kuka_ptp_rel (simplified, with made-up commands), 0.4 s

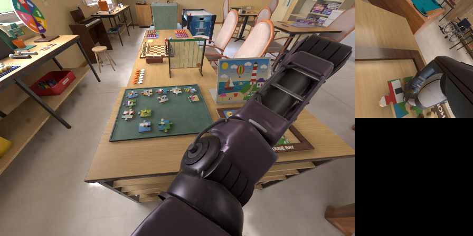R joints 38 121 -123 68 126 -60 124, -157 -636 61, 2 -1 -100, -96 27 -2, 5, tips 12 27 105, 20 44 106, 5 45 106, -9 35 51, -18 34 46. Torso joints 590. Base. Head -60 48. Camera 88 -72 510, 34 -58 -74, -87 -50 0

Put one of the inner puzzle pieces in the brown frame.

PTP_REL {A1 0.06, A2 -0.49, A3 -0.41, A4 -0.07, A5 -0.26, A6 0.59, A7 0.19}
GRIP(0.0)
